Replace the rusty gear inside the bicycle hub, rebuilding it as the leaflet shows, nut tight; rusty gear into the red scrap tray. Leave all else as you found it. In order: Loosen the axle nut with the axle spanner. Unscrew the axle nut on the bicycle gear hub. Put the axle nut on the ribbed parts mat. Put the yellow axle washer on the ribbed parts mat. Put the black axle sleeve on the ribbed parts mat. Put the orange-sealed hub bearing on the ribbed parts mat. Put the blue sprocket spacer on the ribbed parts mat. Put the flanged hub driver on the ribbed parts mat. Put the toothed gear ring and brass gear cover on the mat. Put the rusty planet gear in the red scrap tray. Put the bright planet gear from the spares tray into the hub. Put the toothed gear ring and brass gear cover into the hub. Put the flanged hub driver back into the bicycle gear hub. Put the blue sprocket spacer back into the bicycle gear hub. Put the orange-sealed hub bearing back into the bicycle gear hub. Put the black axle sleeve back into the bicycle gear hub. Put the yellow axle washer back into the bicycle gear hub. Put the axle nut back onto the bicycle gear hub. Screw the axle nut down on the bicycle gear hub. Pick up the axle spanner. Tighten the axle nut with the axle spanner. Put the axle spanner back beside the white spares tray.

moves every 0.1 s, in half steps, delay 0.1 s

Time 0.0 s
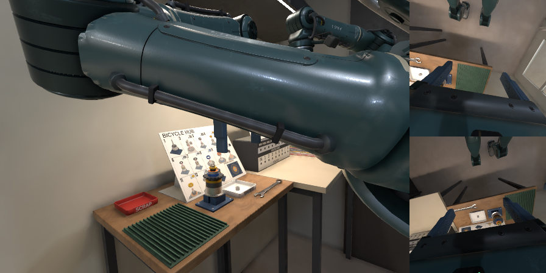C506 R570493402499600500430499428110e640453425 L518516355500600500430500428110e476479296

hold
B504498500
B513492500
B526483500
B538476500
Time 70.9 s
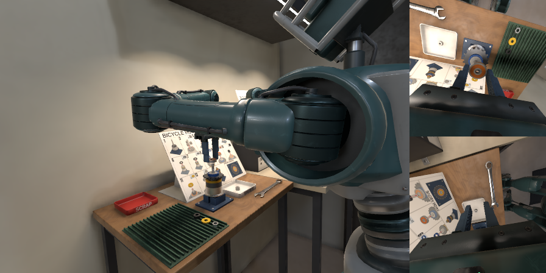C506 R555537475500600499571500430028e628493486 L503541432500600500431500428039e472494366

L448536453
L448552453e474522442
L451560456
L457564459
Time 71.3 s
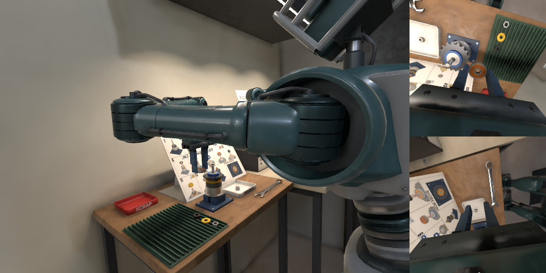C506 R555537475500600499571500430028e628493486 L493549422500600500431500428039e466498354

L459570461
L465574467
L471576473
L480572483
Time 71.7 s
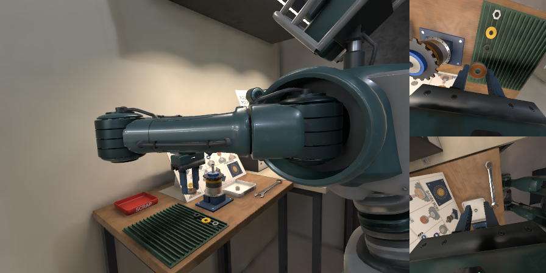C506 R555537475500600499571500430028e628493486 L485565414500600500431500428039e463505344

L487568490e499524487
L494552497
L499536499
L500522500
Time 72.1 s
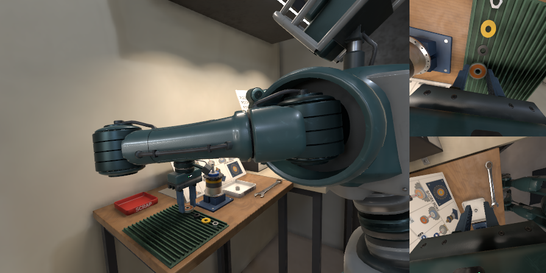C506 R555537475500600499571500430028e628494486 L482578412500600500431500428039e462511341

L500510500500498500510
L501502501500498500509
hold
hold
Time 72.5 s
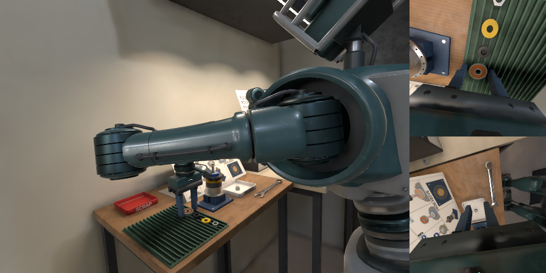C506 R555537475500600499571500430028e628494486 L482580412500600500431500427048e463512341

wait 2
L500484500
L500468500500500500507
L504450501
L510436507
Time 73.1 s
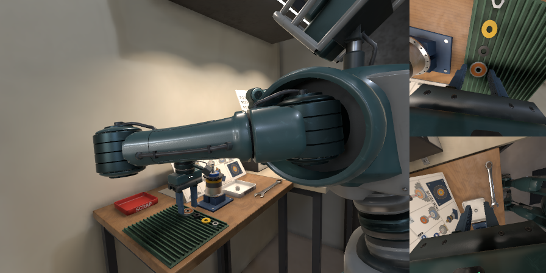C506 R555537475500600499571500430028e628494486 L482577412500600500431500427050e462511341

L522418520
Re500500500 L535408533500502500500e508454540
L546408544e515448555
L555414550
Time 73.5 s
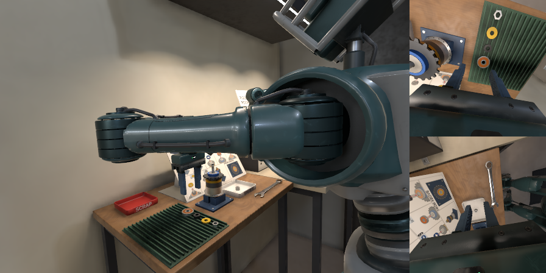C506 R555537475500600499571500430028e628494486 L487560416500600500431500428055e463504346

L560424556
L564436560
L557468553
L546498541
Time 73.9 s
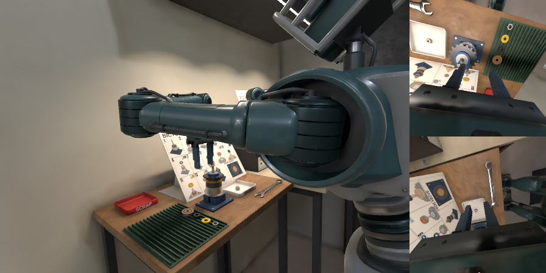C506 R555537475500600499571500430028e628494486 L499544428500600500431500428055e469495360

L522536523
L507560507
L500558500
L500540500
